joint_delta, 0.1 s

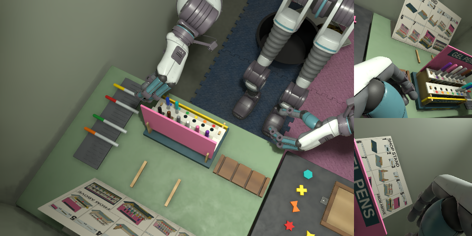R joints 19 25 -7 136 -2 -65 -13, 633 -273 292, 60 -43 -67, 78 47 41, 22, tips 21 37 153, 30 79 154, 5 79 154. L joints 0 21 0 133 57 -70 49, 441 86 163, -12 -88 -47, -95 -3 31, 40, tips 21 -28 153, 30 -88 155, 6 -88 154. Torso joints 526. Camera 927 47 1147, -30 -22 -93, -57 82 -1

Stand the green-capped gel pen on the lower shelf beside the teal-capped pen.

R549496536443604477526500t500500500m500500500 L500500500500500500500501t500501500i500500500m500500500
